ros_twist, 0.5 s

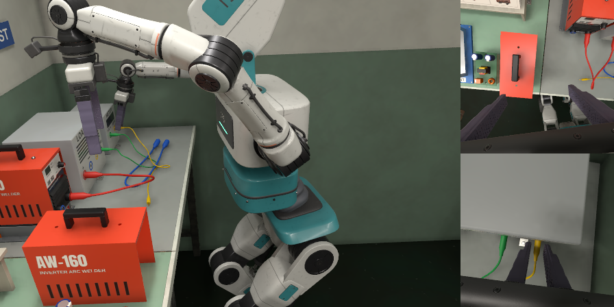R 476 -590 862, 29 -7 -95, -23 -97 0, 26. L 478 174 1146, 0 0 -100, 0 -100 0, 128. Base. Camera 372 995 1484, -21 -86 -46, -97 25 -4

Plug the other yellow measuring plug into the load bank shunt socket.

right_twist: {linear: {x: -0.053, y: 0.095, z: 0.101}, angular: {x: -0.01, y: -0.01, z: 0.33}}
right_gripper: {position: 0.026}
left_twist: {linear: {x: 0.000, y: 0.000, z: 0.000}, angular: {x: 0.00, y: 0.00, z: 0.00}}
left_gripper: {position: 0.128}
cmd_vel: {linear: {x: 0.000, y: 0.000}, angular: {z: 0.000}}
